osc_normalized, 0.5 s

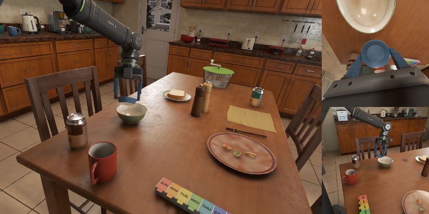R 332 -499 155, -33 12 -93, -34 -94 0, 82. Camera -379 -348 451, 84 -36 -41, -35 -93 9

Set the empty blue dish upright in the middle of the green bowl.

[0.397, -0.198, -0.216, -0.153, -0.427, 0.004, -0.27]
